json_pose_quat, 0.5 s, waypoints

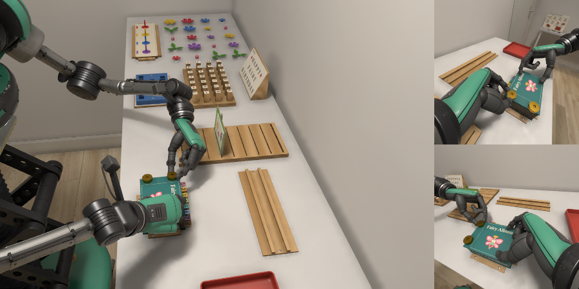R 459 -188 61, -7 67 -74, 99 11 1, 39, tips 16 10 124, 15 85 125, 6 44 74, -10 40 66, -22 39 60. L 491 -78 58, -46 -55 -70, -75 67 -4, 5, tips 12 -33 123, 17 -60 124, 7 -44 67, -10 -42 60, -21 -41 54. Base. Camera 502 -804 719, 10 78 -62, 99 -11 2
{"right": {"position": [0.459, -0.188, 0.061], "rotation": [0.267, -0.622, -0.695, -0.243], "gripper": 0.039, "thumb": [0.016, 0.010, 0.124], "index": [0.015, 0.085, 0.125], "middle": [0.006, 0.044, 0.074], "ring": [-0.010, 0.040, 0.066], "little": [-0.022, 0.039, 0.060]}, "left": {"position": [0.491, -0.078, 0.058], "rotation": [0.347, 0.369, -0.844, 0.176], "gripper": 0.005, "thumb": [0.012, -0.033, 0.123], "index": [0.017, -0.060, 0.124], "middle": [0.007, -0.044, 0.067], "ring": [-0.010, -0.042, 0.060], "little": [-0.021, -0.041, 0.054]}, "base": [0.000, 0.000, 0.000]}

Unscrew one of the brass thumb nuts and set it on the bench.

{"right": {"position": [0.458, -0.190, 0.056], "rotation": [0.269, -0.624, -0.694, -0.239], "gripper": 0.041, "thumb": [0.014, 0.008, 0.124], "index": [0.013, 0.086, 0.124], "ring": [-0.010, 0.039, 0.066], "little": [-0.021, 0.039, 0.059]}, "left": {"position": [0.487, -0.080, 0.053], "rotation": [0.315, 0.505, -0.771, 0.226], "gripper": 0.000, "thumb": [0.019, -0.058, 0.113], "index": [0.021, -0.036, 0.113], "middle": [0.007, -0.044, 0.066], "ring": [-0.010, -0.042, 0.058], "little": [-0.021, -0.041, 0.053]}}
